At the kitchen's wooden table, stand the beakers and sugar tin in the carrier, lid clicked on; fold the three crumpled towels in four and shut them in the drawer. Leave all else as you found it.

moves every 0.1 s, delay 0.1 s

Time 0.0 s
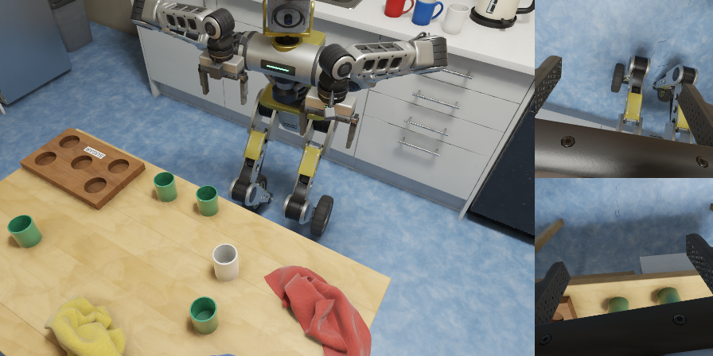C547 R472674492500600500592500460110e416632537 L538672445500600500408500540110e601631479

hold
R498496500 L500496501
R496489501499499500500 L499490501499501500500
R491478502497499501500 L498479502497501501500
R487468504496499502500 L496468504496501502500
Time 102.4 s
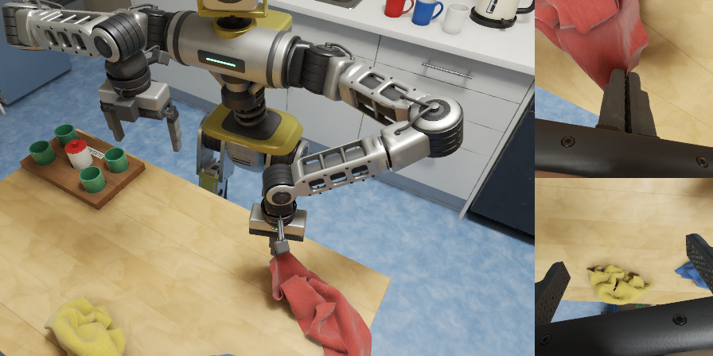C547 R444634399501600501597499475110e386595439 L507694376500600499401500516002e574613387

R495503503502509499500 L501487499501495500500
R494503504502510499500 L501485498500494500500
R493504505502511498500 L501484498500493500500
R493504505503513497500 L501482499500492500500
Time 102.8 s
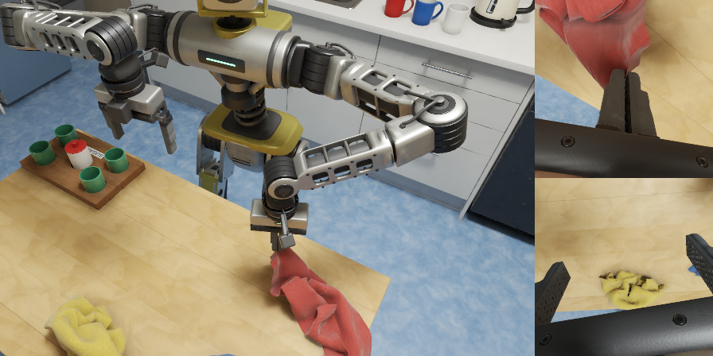C547 R441636400504600504591498460110e383597441 L508687375500600500400500507002e576611388

R492504505503514497500 L501480499500492500500
R492505506503515498500 L502480498500491499500
R492505506503515498500 L502479498500491499500
R492505506503515497500 L501478498500491500500
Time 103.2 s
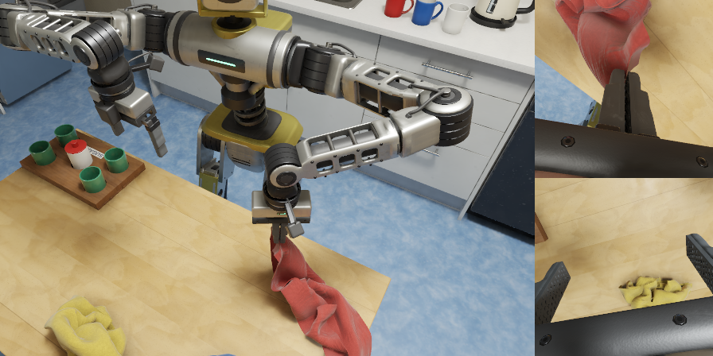C547 R438638403509599507582497442110e380598444 L508679375500600500400500496002e577610390

R491504506503515497500 L501478498500491500500
R492504506503514498500 L502479498501491500500e501491504
R492505505504514498500e491501511 L502479498501491500500
R492505505504515497500 L501479497500491500500
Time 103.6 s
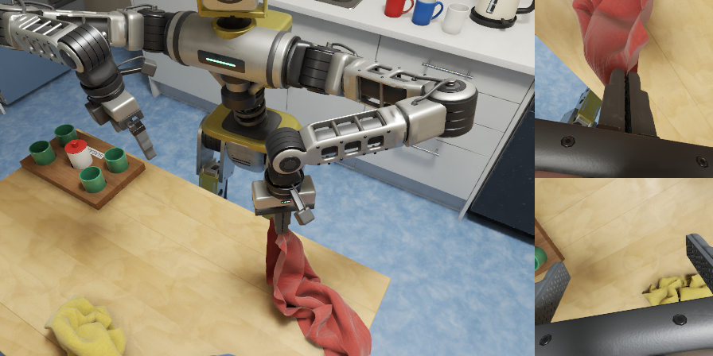C547 R435640405514599509567497426110e375600448 L509670374500600500402500482002e578607392

R492504505503515497500 L501479498500491500500
R492505505503515498500 L501478498500491500500
R492505505503515498500 L500479499500491500500
R493505505503514497500 L499480500500491499500
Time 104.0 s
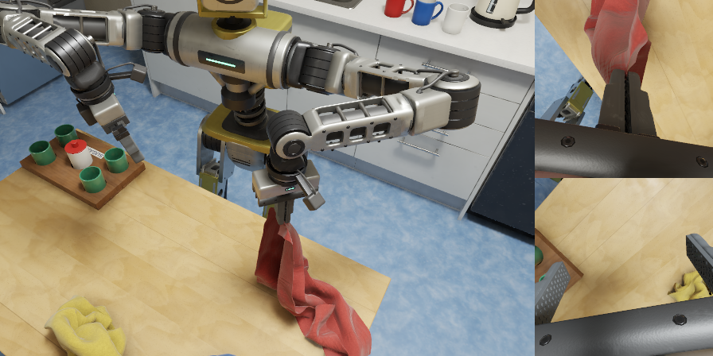C547 R431642408521597509545499411110e370602454 L509659373499600500405500467002e579603393

R495504504502512493500 L495481501500491499500
R497504503501509490500 L492483502500492500500
R498502502500505493500 L494489502500495500500
R500500500500502497500 L498496501
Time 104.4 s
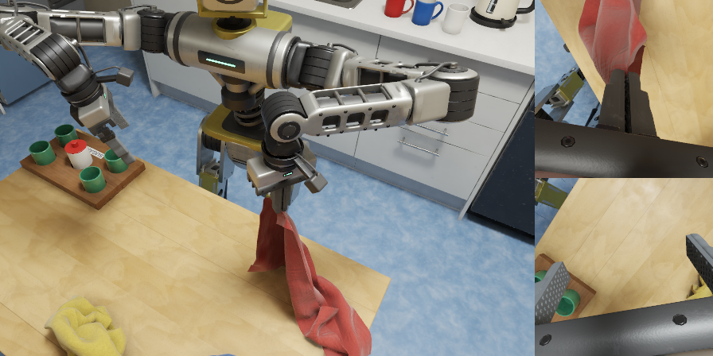C547 R429644409532594508532497405110e367605459 L507652373500600500409500458002e577601393

hold
hold
hold
R499502501500503495500 L495493502500496500500e496492500
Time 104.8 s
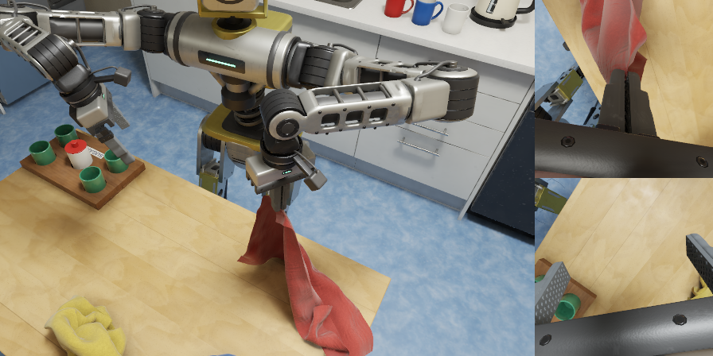C547 R429644409534594507531496405110e366606460 L507652374500600500410500457002e576600393

R500503502500507489500 L489486504500492500500
R499504502500508486500 L486483506500491500500
R499504502500508486500 L487483506500491500500
R500503501500508487500 L488483505500491500500
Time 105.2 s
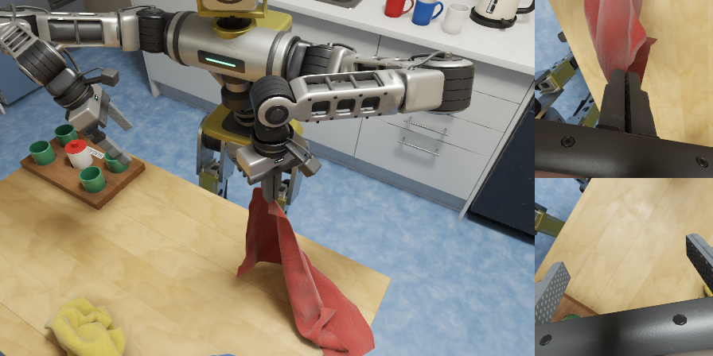C547 R429645410549587503521492403110e362610465 L503646376500600500415500447002e573596392

R500503501500508487500 L487483505500491500500
R499503502500508487500 L487483505500491500500
R499503502500508487500 L487483505500491501500
R499502501500508486500 L487483505500491501500
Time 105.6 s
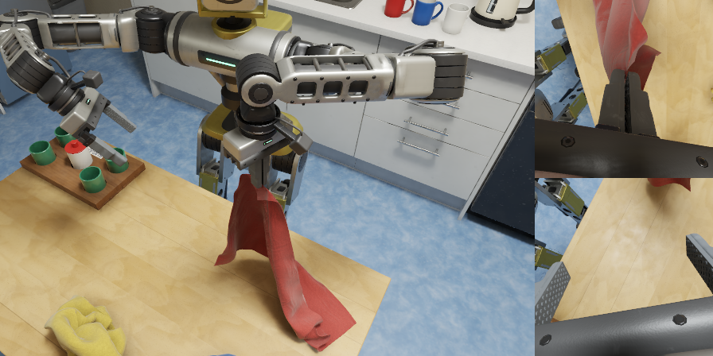C547 R429646410565576496507488401110e359616474 L497639378500600500423500436002e568591391

R499502501500508486500 L488484505500491500500e488485502
R499503501500508487500 L487484505500491500500
R499503501500507487500 L487483506500491500500
R498502500500508487500 L488483505500491500500
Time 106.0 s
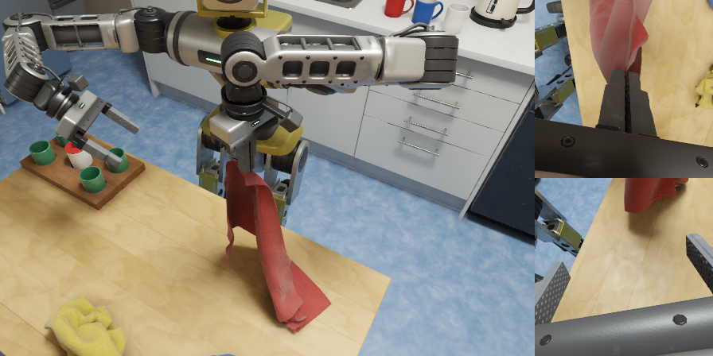C547 R429648411579559486491488401110e356623485 L491630381500600500434500425002e562584392

R498502501500508487500 L488483505500491500500
R498502501500508486500 L487484506500491500500
R498502501500508486500 L487484505500491500500
R498502501500507487500 L488485505500492500500
